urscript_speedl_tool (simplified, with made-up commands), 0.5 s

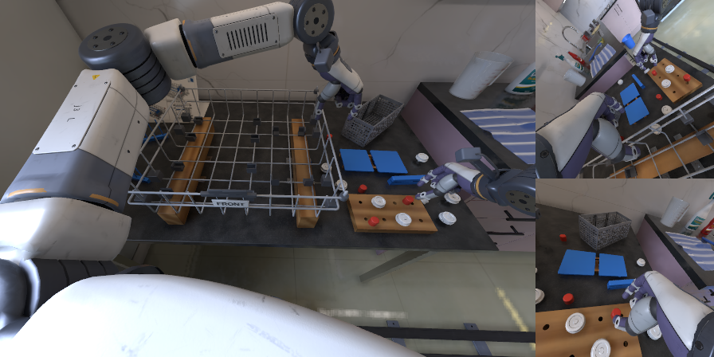R 426 421 293, -27 95 15, 52 1 85, 22, tips 15 21 125, 15 72 125, 6 44 74, -10 40 66, -21 39 59. L 176 279 430, -1 100 8, -100 -1 1, 47, tips 15 -5 124, 15 -91 125, 7 -44 74, -10 -40 66, -22 -39 59. Base. Camera 513, 0 79 62, 100 0 0

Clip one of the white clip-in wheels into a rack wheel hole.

right: speedl(in_tool([0.000, 0.000, 0.000, 0.00, 0.00, 0.00]), a=5)
right: rq_move(198)
right: set_thumb([0.000, 0.000, 0.000])
right: set_index([0.000, 0.000, 0.000])
right: set_middle([0.000, 0.000, 0.000])
right: set_ring([0.000, 0.000, 0.000])
right: set_little([0.000, 0.000, 0.000])
left: speedl(in_tool([0.005, -0.026, 0.000, -0.08, -0.55, -0.17]), a=5)
left: rq_move(185)
left: set_thumb([0.001, -0.031, -0.002])
left: set_index([0.001, 0.033, 0.000])
left: set_middle([0.000, 0.000, -0.003])
left: set_ring([0.000, 0.000, -0.002])
left: set_little([0.001, -0.001, -0.002])
set_base([0.000, 0.000, 0.000])
